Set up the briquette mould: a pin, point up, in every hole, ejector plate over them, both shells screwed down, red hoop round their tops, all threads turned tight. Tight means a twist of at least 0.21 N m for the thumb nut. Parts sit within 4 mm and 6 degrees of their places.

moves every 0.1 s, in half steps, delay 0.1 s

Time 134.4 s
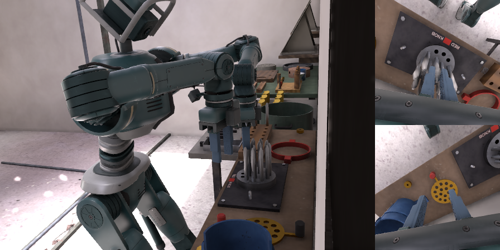C517 R514585456500600500558500581044e456530410 L536601510499600501505499600011e551538582

L500506502
L500504500500502500510
L500502500500500500504
hold
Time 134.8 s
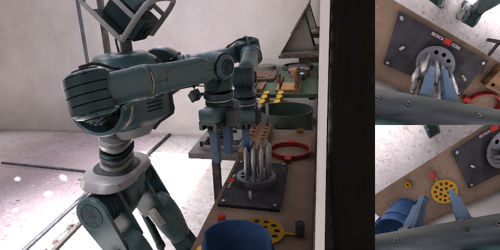C517 R514585456500600500558500581044e456530410 L536602510499600500506500600021e551539583

hold
hold
hold
L500486500
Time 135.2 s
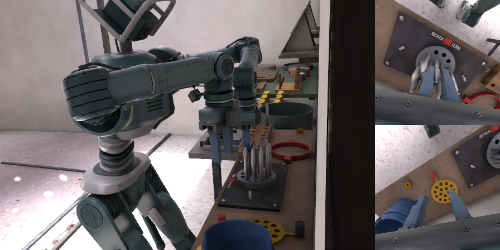C517 R514585456500600500558500581044e456530410 L536602510499600500505500600015e551539583

L500470500
L500454500
L500448506500502500511
L508458540
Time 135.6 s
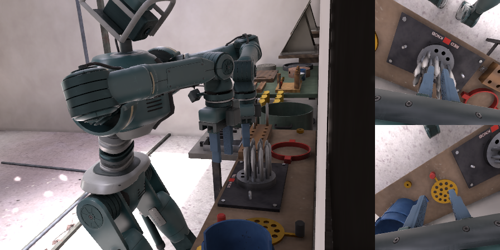C517 R514585456500600500558500581044e456530410 L536596510499600500505500600015e550536583

L515476575500502500500
L522490595500504500500
L522498601502506500500e490502604
L520502603502506500500e482504605
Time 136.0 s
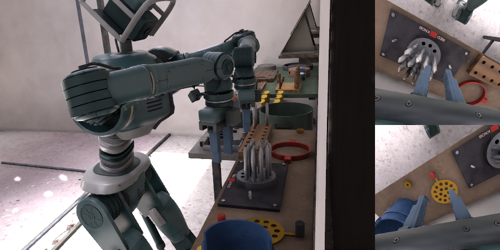C517 R514585456500600500558500581044e456530410 L539590524500600500508500600026e550534598

L520502605502506500500e474510605
L522500605502506500500e466514604
L522500603502506500500e458516602
L522502603502506500500e450520600
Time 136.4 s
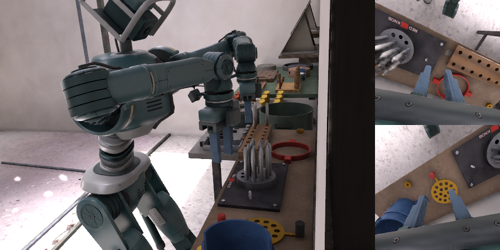C517 R514585456500600500558500581044e456530410 L544590550500600500513500599026e542537627

L522502603502506502500e444520592
L520500605502506502500
L520500603502506500500
L522502603502506500500
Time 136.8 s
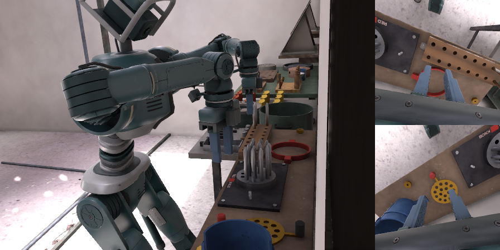C517 R514585456500600500558500581044e456530410 L549591570499600500518500598026e532541643

L522502605502506500500
L520502605502506500500
L520500603502506500500
L522500603502506500500
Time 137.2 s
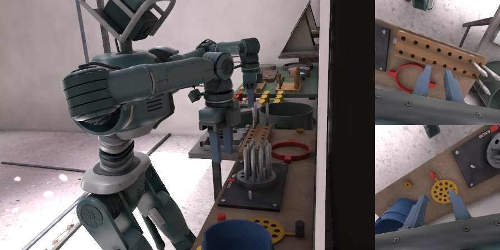C517 R514585456500600500558500581044e456530410 L554591596500600500523500597026e512548659

L520504603500506500500
L518518591500506500500
L515534577502504500500
L510546544
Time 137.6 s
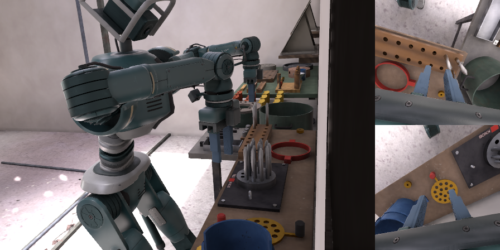C517 R514585456500600500558500581044e456530410 L558593615500600500527500596026e502551664

L503548514
L500540500
L500528498
L500514498
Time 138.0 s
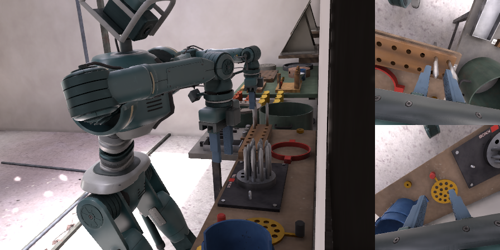C517 R514585456500600500559500581044e456530410 L559602621500600501527500596026e499552665

hold
hold
L500500500500500500474
hold
